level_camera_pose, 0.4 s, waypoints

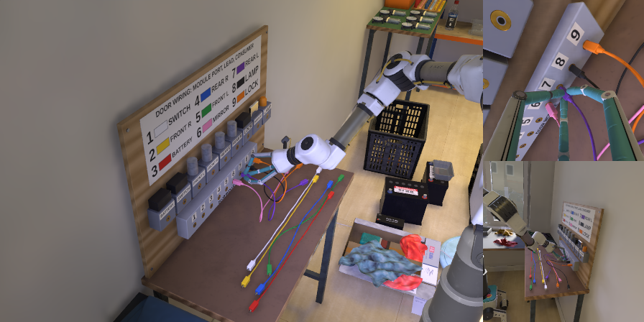R 20 943 1255, -72 60 35, 54 80 -27, 7, tips 0 -4 197, 10 7 199, -10 7 199. Base. Camera 1025, 0 58 82, 100 0 0
R505736564428560535554580473007t500500500i500500500m500500500 B500500500

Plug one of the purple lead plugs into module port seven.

R502735565428560535554580473016t500503499i469492486m532492485
